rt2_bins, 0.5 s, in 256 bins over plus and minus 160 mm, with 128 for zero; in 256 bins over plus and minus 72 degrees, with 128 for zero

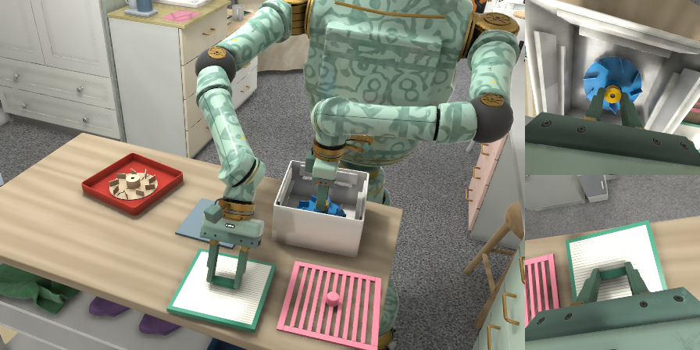R 683 -154 31, 51 3 -86, 8 -100 1, 43. L 418 -27 68, 1 0 -100, 100 8 1, 28. Base. Camera 1261 97 693, -79 -25 -56, -32 95 3

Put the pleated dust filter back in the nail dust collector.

0 128 128 128 128 128 128 166 128 128 128 128 128 115 204 128 128 128
